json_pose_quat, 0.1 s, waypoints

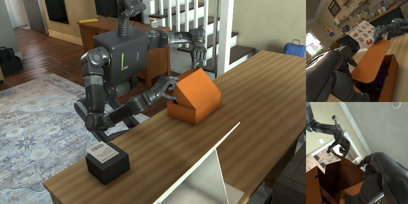R 520 -83 152, 31 85 -43, -18 50 85, 49, tips 15 4 125, 15 91 126, 6 44 75, -9 40 66, -21 39 59. L 477 122 184, 22 -44 -87, -61 63 -48, 48, tips 15 -4 125, 15 -90 125, 6 -43 75, -10 -40 66, -22 -39 60. Base. Camera 1283 -982 728, -63 61 -48, 72 69 -6
{"right": {"position": [0.520, -0.083, 0.152], "rotation": [0.183, 0.004, 0.846, 0.502], "gripper": 0.049, "thumb": [0.015, 0.004, 0.125], "index": [0.015, 0.091, 0.126], "middle": [0.006, 0.044, 0.075], "ring": [-0.009, 0.040, 0.066], "little": [-0.021, 0.039, 0.059]}, "left": {"position": [0.477, 0.122, 0.184], "rotation": [0.026, -0.343, 0.903, -0.256], "gripper": 0.048, "thumb": [0.015, -0.004, 0.125], "index": [0.015, -0.090, 0.125], "middle": [0.006, -0.043, 0.075], "ring": [-0.010, -0.040, 0.066], "little": [-0.022, -0.039, 0.060]}, "base": [0.000, 0.000, 0.000]}

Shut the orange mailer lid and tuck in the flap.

{"right": {"position": [0.521, -0.083, 0.152], "rotation": [0.180, 0.005, 0.846, 0.502], "gripper": 0.029, "thumb": [0.015, 0.011, 0.123], "index": [0.015, 0.084, 0.126], "middle": [0.006, 0.044, 0.071], "ring": [-0.009, 0.040, 0.063], "little": [-0.021, 0.039, 0.056]}, "left": {"position": [0.483, 0.105, 0.194], "rotation": [-0.079, -0.466, 0.873, -0.121], "gripper": 0.047, "middle": [0.006, -0.043, 0.074], "ring": [-0.010, -0.040, 0.065], "little": [-0.021, -0.040, 0.058]}}
